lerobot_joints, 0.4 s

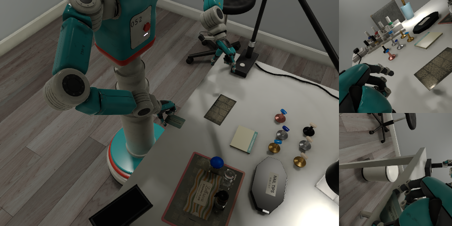R joints 74 58 -115 115 -111 16 130, 271 -93 752, 37 7 -93, -19 98 0, 27, tips 10 6 82, 10 56 83, 4 29 49, -6 26 43, -14 26 39. L joints 30 72 -57 133 14 -46 88, 315 136 831, 15 -37 -92, -99 -5 -15, 47, tips 10 8 79, 10 -70 80, 4 -29 49, -6 -27 44, -14 -26 39. Torso joints 315. Camera 611 -501 1469, -39 47 -79, 77 64 0
{"right_j1.pos": 73.6, "right_j2.pos": 58.3, "right_j3.pos": -115.1, "right_j4.pos": 114.8, "right_j5.pos": -110.9, "right_j6.pos": 15.6, "right_j7.pos": 129.6, "right_grip.pos": 43, "right_thumb_x.pos": 10.3, "right_thumb_y.pos": 5.5, "right_thumb_z.pos": 82.3, "right_index_x.pos": 10.3, "right_index_y.pos": 56.3, "right_index_z.pos": 82.7, "right_middle_x.pos": 3.9, "right_middle_y.pos": 28.9, "right_middle_z.pos": 49.2, "right_ring_x.pos": -6.2, "right_ring_y.pos": 26.3, "right_ring_z.pos": 43.5, "right_little_x.pos": -14.2, "right_little_y.pos": 25.9, "right_little_z.pos": 39.4, "left_j1.pos": 30.4, "left_j2.pos": 71.6, "left_j3.pos": -56.9, "left_j4.pos": 133.5, "left_j5.pos": 14.1, "left_j6.pos": -45.7, "left_j7.pos": 88.3, "left_grip.pos": 74, "left_thumb_x.pos": 9.8, "left_thumb_y.pos": 7.8, "left_thumb_z.pos": 79.2, "left_index_x.pos": 9.9, "left_index_y.pos": -69.7, "left_index_z.pos": 80.0, "left_middle_x.pos": 3.8, "left_middle_y.pos": -28.8, "left_middle_z.pos": 49.1, "left_ring_x.pos": -6.4, "left_ring_y.pos": -26.7, "left_ring_z.pos": 43.8, "left_little_x.pos": -14.4, "left_little_y.pos": -25.5, "left_little_z.pos": 38.9, "t1.pos": 314.9}

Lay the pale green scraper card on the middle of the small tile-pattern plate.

{"right_j1.pos": 73.6, "right_j2.pos": 58.3, "right_j3.pos": -115.2, "right_j4.pos": 114.8, "right_j5.pos": -110.9, "right_j6.pos": 15.6, "right_j7.pos": 129.6, "right_grip.pos": 34, "right_thumb_x.pos": 10.2, "right_thumb_y.pos": 7.7, "right_thumb_z.pos": 82.4, "right_index_x.pos": 10.3, "right_index_y.pos": 50.0, "right_index_z.pos": 82.7, "right_middle_x.pos": 3.9, "right_middle_y.pos": 28.9, "right_middle_z.pos": 48.2, "right_ring_x.pos": -6.2, "right_ring_y.pos": 26.3, "right_ring_z.pos": 43.0, "right_little_x.pos": -14.4, "right_little_y.pos": 26.1, "right_little_z.pos": 39.6, "left_j1.pos": 30.4, "left_j2.pos": 71.6, "left_j3.pos": -56.9, "left_j4.pos": 133.5, "left_j5.pos": 14.1, "left_j6.pos": -45.7, "left_j7.pos": 88.3, "left_grip.pos": 75, "left_thumb_x.pos": 9.8, "left_thumb_y.pos": 7.9, "left_thumb_z.pos": 79.2, "left_index_x.pos": 9.8, "left_index_y.pos": -68.9, "left_index_z.pos": 79.7, "left_middle_x.pos": 3.8, "left_middle_y.pos": -28.9, "left_middle_z.pos": 48.5, "left_ring_x.pos": -6.4, "left_ring_y.pos": -26.1, "left_ring_z.pos": 43.2, "left_little_x.pos": -14.1, "left_little_y.pos": -25.4, "left_little_z.pos": 38.4, "t1.pos": 314.9}
